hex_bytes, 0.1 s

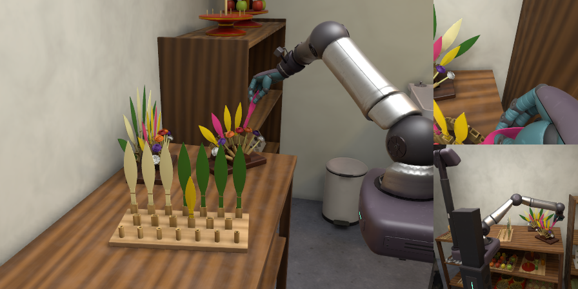R 134 391 1476, -38 89 -27, -68 -7 73, 0, tips 17 43 122, 21 56 123, 5 54 121, -10 40 67, -22 39 60. Base. Camera 619, 0 35 94, 100 1 0

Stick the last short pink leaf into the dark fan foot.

7F9805859800800800FFF800800800800800800800800800800800800800800800800800800
